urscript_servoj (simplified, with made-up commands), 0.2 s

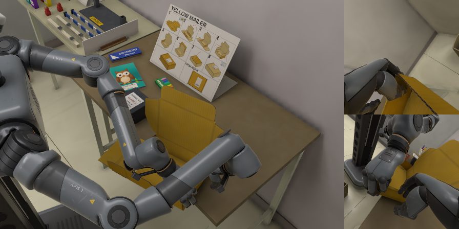R joints 44 57 -25 75 103 -103 -87, 568 -338 920, 1 -1 -100, -30 95 -1, 32, tips 17 22 123, 26 70 125, 6 71 125, -15 71 121. L joints 89 -7 -94 67 49 -41 31, 493 -343 868, 37 7 -93, -22 98 -1, 5, tips 17 -36 123, 25 -60 124, 6 -54 124, -13 -42 57. Torso joints 628. Base. Camera 231 -826 1833, 28 64 -72, 92 -40 0
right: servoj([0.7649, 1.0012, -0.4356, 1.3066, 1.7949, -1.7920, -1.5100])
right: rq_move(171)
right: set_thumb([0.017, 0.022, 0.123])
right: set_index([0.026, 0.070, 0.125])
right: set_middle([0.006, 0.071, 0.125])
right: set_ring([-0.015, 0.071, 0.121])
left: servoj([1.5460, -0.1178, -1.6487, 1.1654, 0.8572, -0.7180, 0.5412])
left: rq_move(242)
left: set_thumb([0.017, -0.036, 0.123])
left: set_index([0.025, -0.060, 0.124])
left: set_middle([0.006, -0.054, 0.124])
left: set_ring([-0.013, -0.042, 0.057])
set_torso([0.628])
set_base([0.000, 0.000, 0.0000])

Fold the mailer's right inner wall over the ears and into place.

right: servoj([0.7508, 1.0237, -0.4266, 1.3245, 1.8096, -1.7525, -1.4567])
right: set_thumb([0.017, 0.023, 0.124])
right: set_ring([-0.015, 0.072, 0.121])
left: servoj([1.5534, -0.1160, -1.6474, 1.1549, 0.9064, -0.6751, 0.4579])
left: rq_move(255)
left: set_thumb([0.019, -0.057, 0.114])
left: set_index([0.024, -0.050, 0.121])
left: set_middle([0.006, -0.044, 0.119])
left: set_ring([-0.013, -0.041, 0.058])
set_base([0.000, 0.000, 0.0003])
